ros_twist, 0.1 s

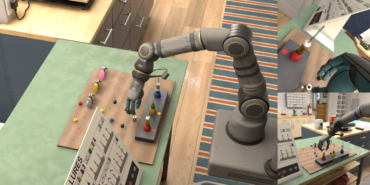R 470 92 70, 0 0 -100, 34 94 0, 23, tips 13 21 104, 21 57 106, 6 57 105. Base. Camera 215 1253 1232, 15 -72 -67, -97 -23 3

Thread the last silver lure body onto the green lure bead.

twist: {linear: {x: 0.005, y: -0.008, z: -0.087}, angular: {x: 0.00, y: 0.00, z: 0.00}}
gripper: {position: 0.024}
thumb: {thumb_x: 0.000, thumb_y: 0.000, thumb_z: 0.000}
index: {index_x: 0.000, index_y: 0.000, index_z: 0.000}
middle: {middle_x: 0.000, middle_y: 0.000, middle_z: 0.000}
cmd_vel: {linear: {x: 0.000, y: 0.000}, angular: {z: 0.00}}
